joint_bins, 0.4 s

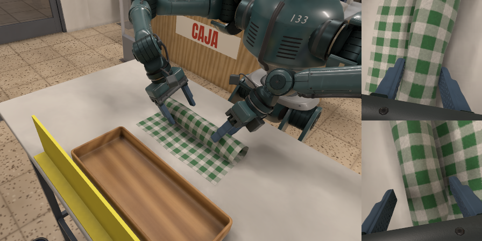R joints 91 35 -96 93 -61 76 -33, 426 -70 38, -31 38 -87, 94 0 -34, 77. L joints 114 42 -123 128 -109 42 -1, 418 79 37, 35 -38 -86, -93 0 -38, 48. Torso joints 319. Base. Camera 880 354 498, -57 -53 -62, -72 69 7

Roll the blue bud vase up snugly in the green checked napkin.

135 132 122 139 120 115 130 178 128 123 131 112 170 129 98 89 128 128 128 128
